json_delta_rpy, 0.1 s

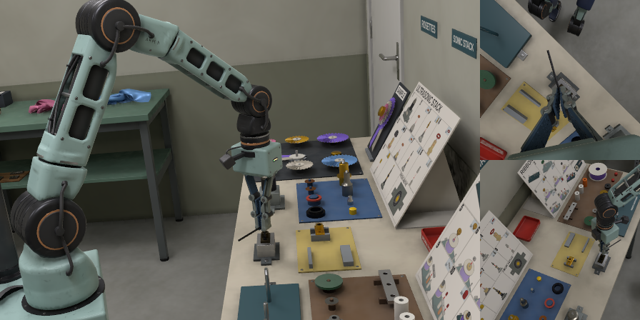R 466 155 85, 0 0 -100, -62 78 0, 3. Base. Camera 131 -1048 646, 23 92 -31, 96 -27 -10

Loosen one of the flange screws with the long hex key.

{"arm": {"position": {"x": 0.0, "y": 0.4, "z": 0.0}, "rotation": {"roll": -0.4, "pitch": -0.1, "yaw": -12.7}, "grip": 0.00}}
